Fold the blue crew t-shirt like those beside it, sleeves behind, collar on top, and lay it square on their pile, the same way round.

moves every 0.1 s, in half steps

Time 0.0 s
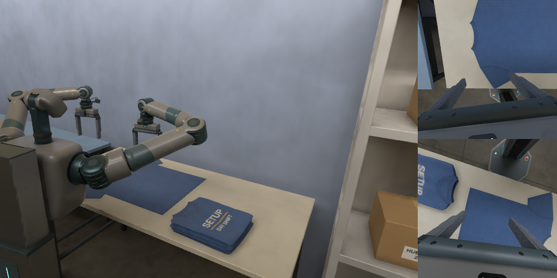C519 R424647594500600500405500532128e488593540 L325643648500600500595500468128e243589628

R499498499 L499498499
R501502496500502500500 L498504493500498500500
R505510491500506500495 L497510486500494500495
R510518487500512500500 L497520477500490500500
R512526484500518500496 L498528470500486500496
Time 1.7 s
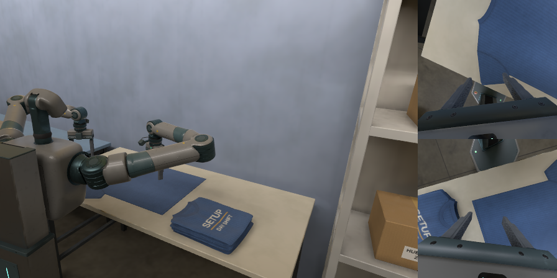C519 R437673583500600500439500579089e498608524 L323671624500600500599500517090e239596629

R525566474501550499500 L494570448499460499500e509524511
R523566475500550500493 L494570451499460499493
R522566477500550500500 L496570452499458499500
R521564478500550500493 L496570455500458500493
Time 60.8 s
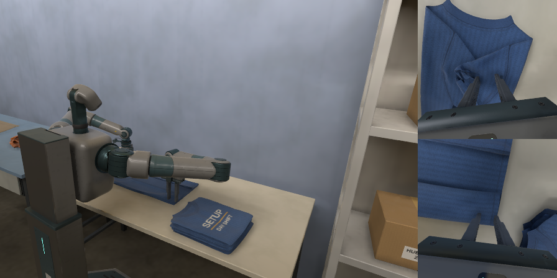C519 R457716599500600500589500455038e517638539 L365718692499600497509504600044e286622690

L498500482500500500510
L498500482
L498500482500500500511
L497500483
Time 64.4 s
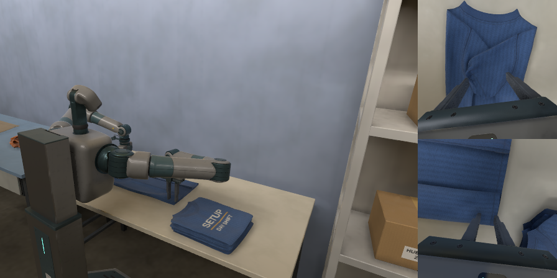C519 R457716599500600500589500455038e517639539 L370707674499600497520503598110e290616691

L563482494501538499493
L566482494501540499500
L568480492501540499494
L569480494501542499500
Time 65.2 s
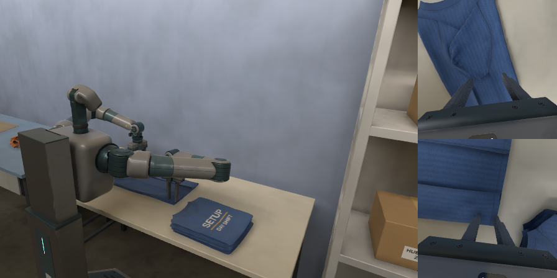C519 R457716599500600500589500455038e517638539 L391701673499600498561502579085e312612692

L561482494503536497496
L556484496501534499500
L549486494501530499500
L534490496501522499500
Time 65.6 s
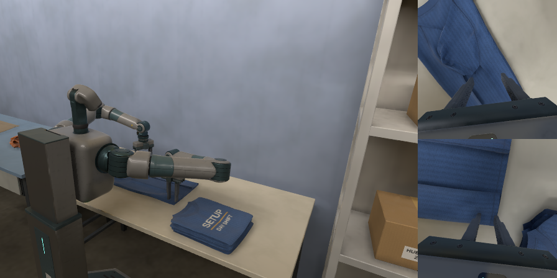C519 R457716599500600500589500455038e517638539 L401699673499600499575501566081e321611692

hold
L504496498
hold
hold
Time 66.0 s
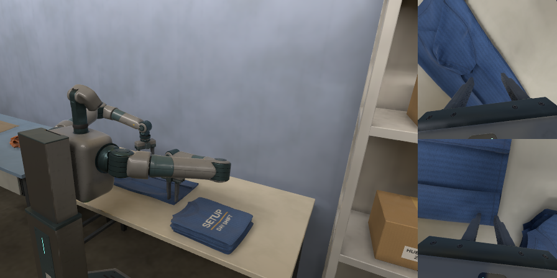C519 R457716599499600500589500455038e517638539 L403698672500600500579500562081e323611691

hold
hold
L517498494500504500500
L536498488500508500497
L560500480500514500500
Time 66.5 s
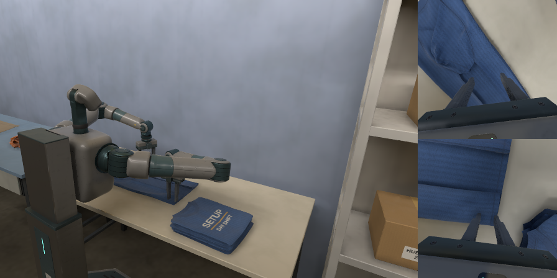C519 R457716599500600500589500455038e517638539 L405698672500600500580500560077e325611691

L576500478500516500497
L590502472500520500500
L601500469500524500497e607506472
L609502466501528499500
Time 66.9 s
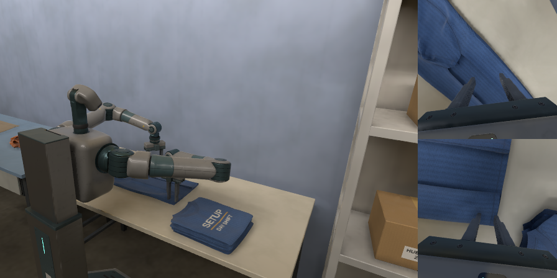C519 R457716599500600500589500455038e517638539 L421699667499600499586501550071e339613688

L616504464501532499496
L623506463501534499500
L625508461501536499495
L623510463500538497500
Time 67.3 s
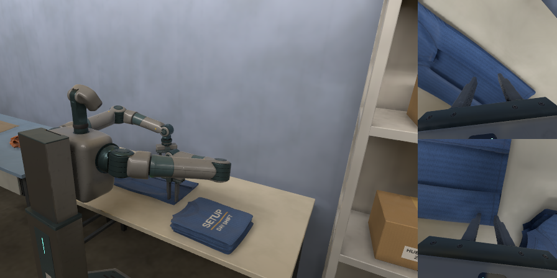C519 R457716599500600500589500455038e517638539 L441700662499600500594501533062e358615681

L621512463500540497496
L616514464500540497500
L611514467501542499495
L602518470501542499500
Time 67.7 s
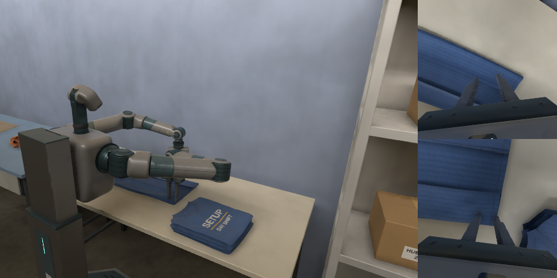C519 R457716599500600500589500455038e517638539 L460702656499600499599501511053e375620671

L593520472501542499496
L581522475503542497500
L572522477501542496496
L560522483501540496500
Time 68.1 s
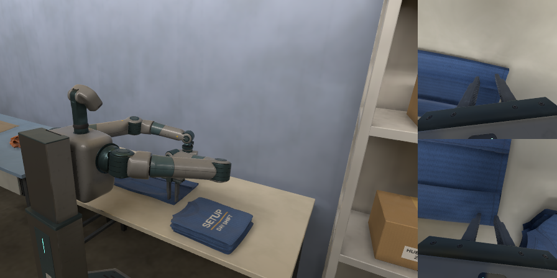C519 R457716599499600500589500455038e517638540 L474706652499600499599501488045e389625659

L550524484501540499497
L541524489501536499500
L532524489501534499497
L524522492501532499500
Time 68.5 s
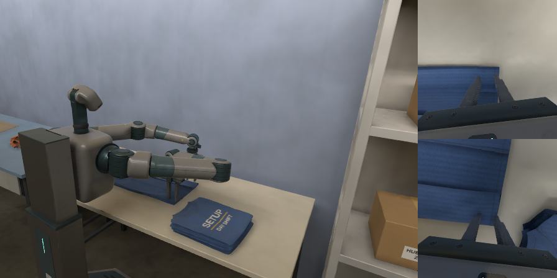C519 R457716599499600500589500455038e517638540 L480710651499600500595501470039e396630650

L517522494501530499500
L510520495501522499500
L506518497501516499500
L501514499
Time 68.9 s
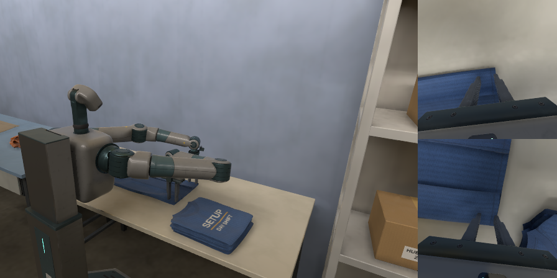C519 R457716599499600500589500455038e517638540 L483714650500600500590500456039e399633646

L499510499
hold
L496502499
hold
hold
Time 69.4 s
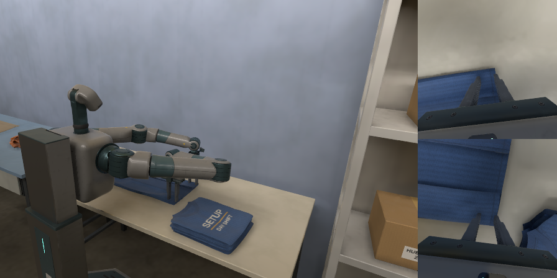C519 R457716599499600500589500455038e517638540 L483715650500600500589500455039e399634646

hold
hold
hold
L496496499
L493496499
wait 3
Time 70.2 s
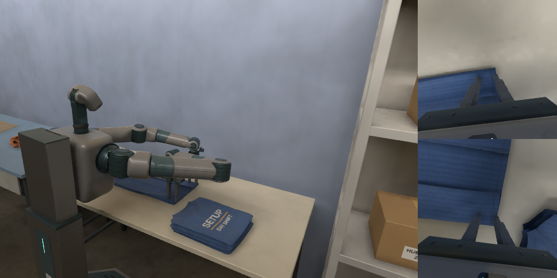C519 R457716599499600500589500455038e517638540 L483715650500600500589500455039e398634647

hold
R494502500 L497504500
R493510502 L493516502499500499500
R492516503 L493522502
R493514502500500497500 L493520502
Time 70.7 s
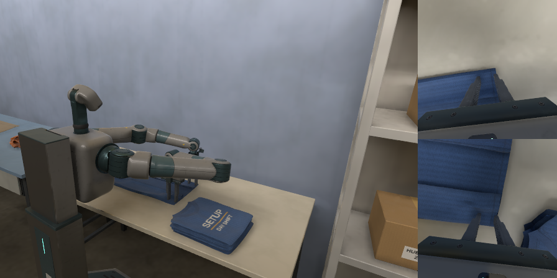C519 R457717599499600500589500455038e517639540 L482717650500600500589500455039e398635647

R494510500 L494514500
R496506499 L494510500
L494508500
L494504500
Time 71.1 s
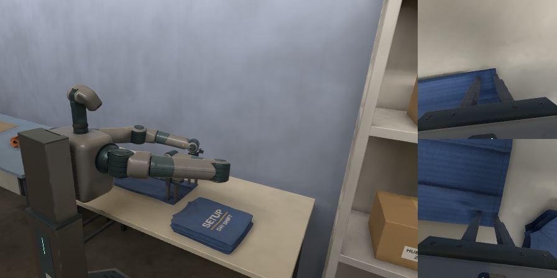C519 R457718599501600500589499455038e516640541 L482718650501600500589499455039e398636647

R497504500
hold
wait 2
R494504500501500501494 L494506500500500503493
R493504502 L490504502
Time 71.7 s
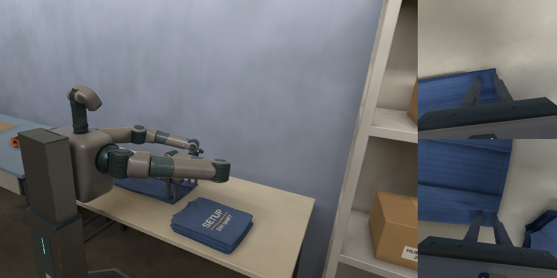C519 R456718599501600500589500455032e516640541 L482718650500600500589500455033e398636647

R490504502500500500493 L489504503499500501490
R489504503 L486504503500500500500
R489504503499498501493 L486504506500500500490
R487502505 L485504505
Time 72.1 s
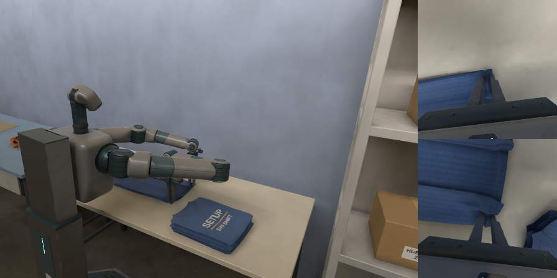C519 R455718600501600500589499455019e516640543 L481718651501600500589499455019e397636649

R489504503499500501494 L485506505500500500495
R487504505 L486504503
R487504505500500500495 L485504505499500501494
R486504503 L486504506
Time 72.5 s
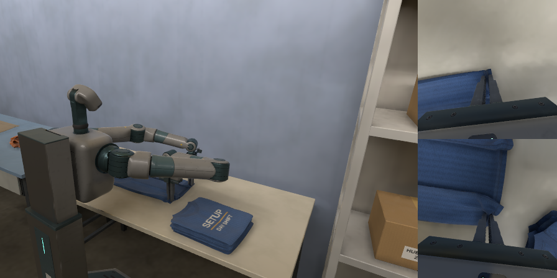C519 R454718601501600500589499455008e516640544 L480718651501600499589499455010e395635651

R489504503500500500495 L487506505500500503495
R490504502 L489506503501500501495
hold
hold
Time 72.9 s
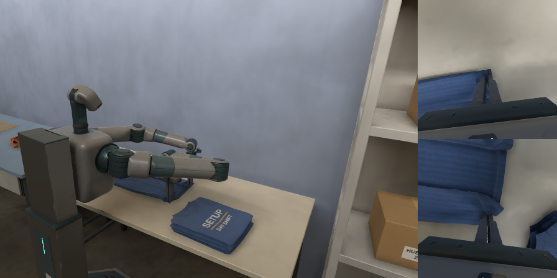C519 R453718601501600500589499455004e515641546 L479718652500600500589499455008e394635652

L493504502
L494504500
hold
L494506500
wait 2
R494494500500500503500 L494496500
R493482499 L494486500
R492470500 L494472500
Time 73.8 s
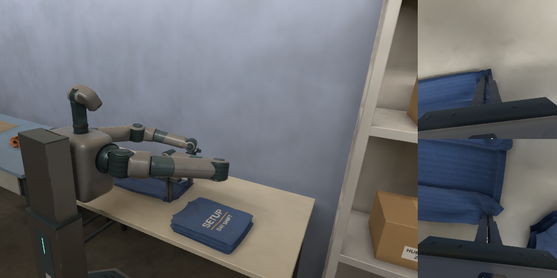C519 R453718601500600500589500455004e516640546 L478718652500600500589500455008e394635652

R493460502 L493460502
R492452500 L490450502500502500500
R489446503 L489444503
R486442503 L486442503
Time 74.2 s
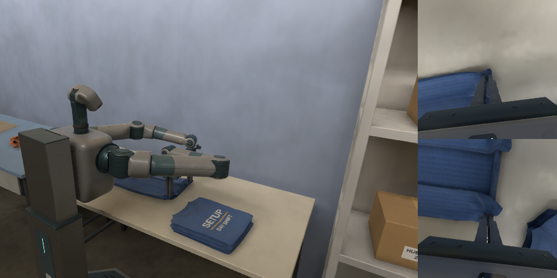C519 R452712601500600500589500455004e516637546 L478712653500600500589500455008e393630654

R482438508 L482438505
R478434509e498462523 L476434508
R472432512e495458531 L471430511
R465428514499500499500e489452547 L466426512497500497500
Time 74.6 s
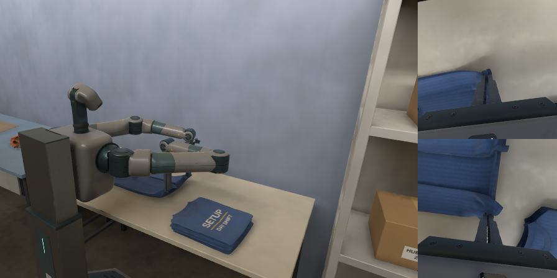C519 R450702603500600500589500455004e515631550 L475702654500600500589500454007e390623658

R459428517496500496500 L459428517496498496500
R454426520496500493500 L452426521496500493500
R448428523494498492500 L447426524495500490500
R440428526494498489500 L440426526494500489500
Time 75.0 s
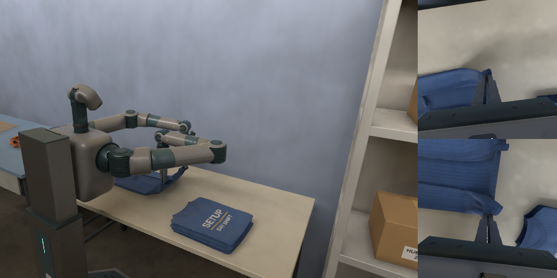C519 R443689606502600499589497455004e511623561 L468690657504600498589496455007e381616666

R434430529494500489500 L434428529494500489500
R429432532493500487500e437436608 L429432532493498490500
R423436535494500489500e429436604 L423436535493500490500
R419442536494500489500 L419442536493500490500
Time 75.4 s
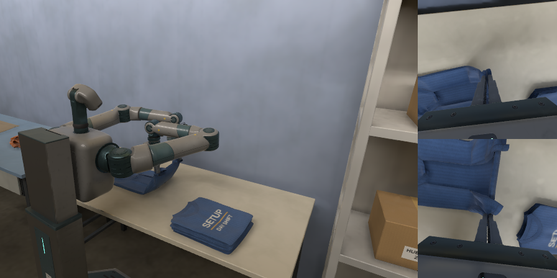C519 R432679611509599495589490456004e502612578 L458679662510599495589489455007e366611676

R415446538494500489500 L416444536494500489500
R412452538494500489500 L412452538494500489500
R411456539494500489500 L411456539494498489500
R411462539494498489500 L411462539493498490500
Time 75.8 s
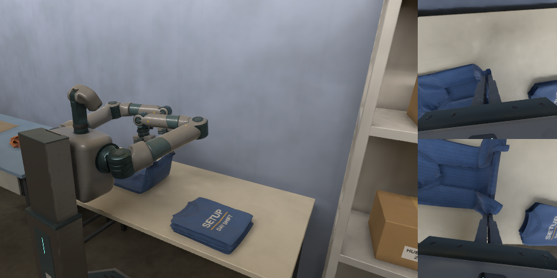C519 R420671616514599492588484456004e488604594 L446672667515599493588483456007e349608684

R411468539495498490500e399446575 L412468541493500490500e395498535
R415474538495498490500e397434562 L415474538494500492500
R416480536497500492500e398442555 L415480538494500492500
R420486535497500492500 L418484535496500493500
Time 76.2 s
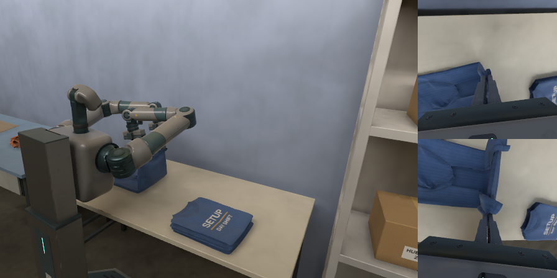C519 R405666624521597489587476458004e471594606 L430666675521597489587476457007e332608689

R425490533497500492500 L425488533496500493500
R430492530497500492500 L430492530496500493500
R434496529497500494500 L436496527496500493500
R441498524497500494500 L440498526496500493500
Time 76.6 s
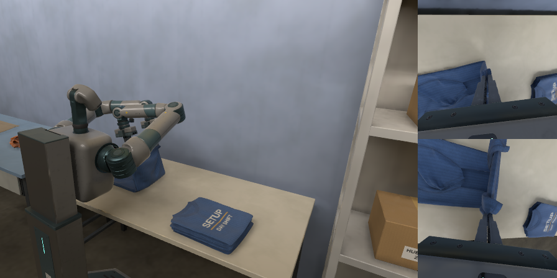C519 R393665629525596487586471458004e456591613 L418665680526596487586471458006e317610692

R447500521497500494500e430486525 L445500523497500494500
R455500518e434470515 L454500520497500494500
R461502515498498496500e441472510 L461500515
R473500511 L475500509
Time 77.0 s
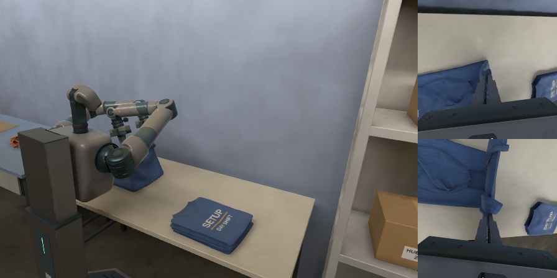C519 R385665633528595485585468459004e445588616 L410665684529595485585467458006e307613692

hold
hold
hold
hold
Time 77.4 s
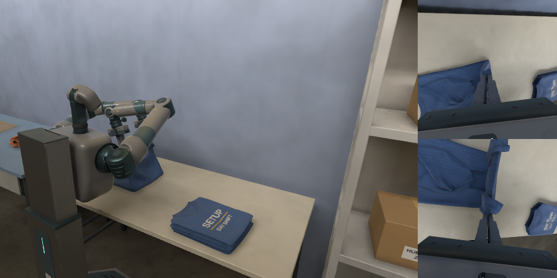C519 R383665634529595485585468459004e443587617 L409666685529595485585467458006e305613692

hold
hold
hold
L504498496
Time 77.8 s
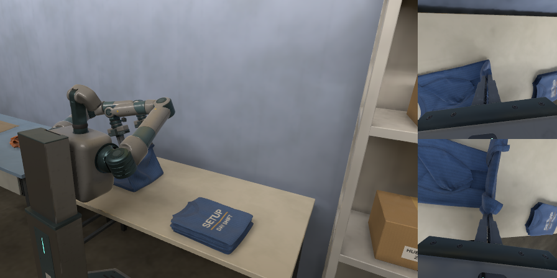C519 R383665634529595485585468459004e443587617 L408665685529595485585467458006e305613692

hold
hold
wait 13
L501498496
R504498496 L505498494 B500501501
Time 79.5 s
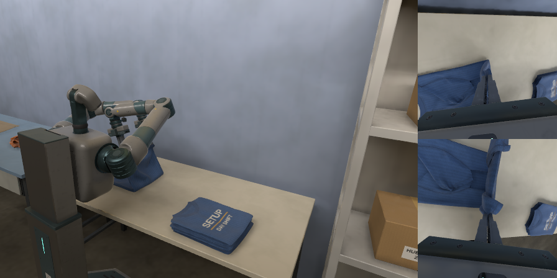C519 R383665634529595485585468459004e443587617 L409666685529595485585467458006e306613692

R508498494500502500500 L511498491 B500502502
R515498492 L518498490 B499504504
R521498490500504500500 L527498487499502499500 B499505506
R528498485501504499500 L534498485500504497500 B498507507
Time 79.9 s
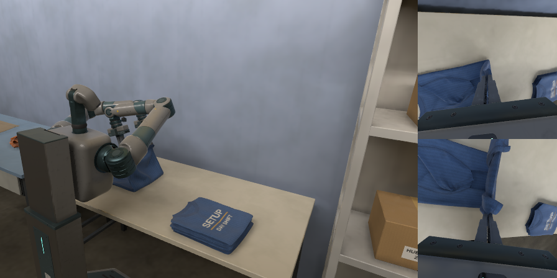C519 R382665634528595485585468459004e442587618 L409666685529594485585467459006e305613692

R533498482501504499500 L540498480501506499500 B498509509
R542498482500506500500 L549498477501506499500e554494498 B498510510
R546498480500506500500 L556496473500506500500 B498511512
R553500479499508499500 L564498473500506500500 B497512513
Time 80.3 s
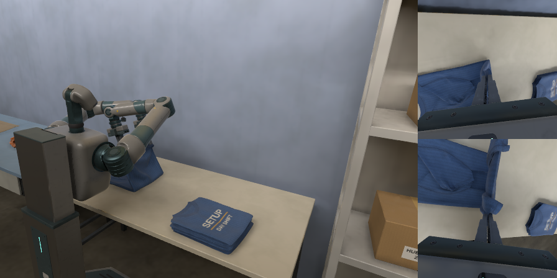C519 R382665634529595485585468459004e442586619 L408666685529594485585467459006e304612692

R557498474499508499500 L571498468500506500500 B497514514
R559498473499508499500 L574498465501508499500 B497515515
R563498471500508500500 L578498464501508499500 B497516517
R567498473500508500500 L581498464501508499500 B496516517
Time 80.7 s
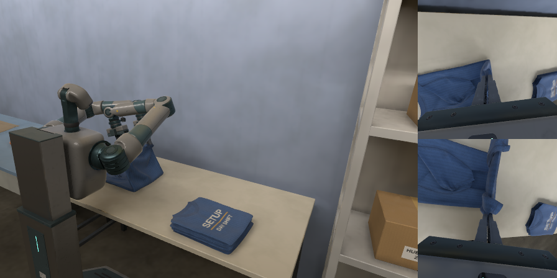C519 R382665634529595485585468459004e442586621 L407666685529594485585467459006e303612692

R570498470500508500500 L585498462500508500500 B496516517
R573498470500508500500 L588498459500508500500e594496485 B496516518
R574498468500510500500 L589498461501510499500e593496483 B496517518
R573498470499510499500 L589498461501510499500 B496517518
